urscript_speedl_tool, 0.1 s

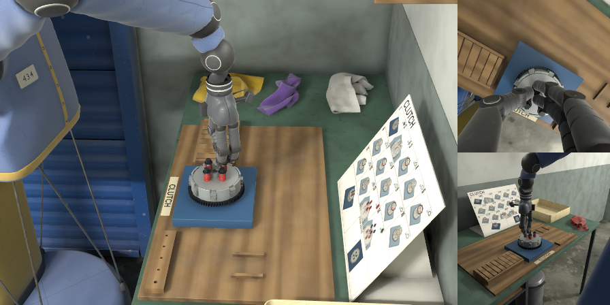R -40 875 1300, 1 100 0, 37 -1 -93, 0, tips 0 -11 176, 15 8 177, -15 9 178. Base. Camera 1805, -2 56 83, 100 3 0

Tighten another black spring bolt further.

speedl(in_tool([0.001, 0.005, 0.009, 0.00, -0.02, 1.85]), a=5)
rq_move(255)
set_thumb([0.000, 0.000, 0.000])
set_index([0.000, -0.010, -0.009])
set_middle([0.000, 0.000, 0.000])
set_base([0.000, 0.000, 0.00])
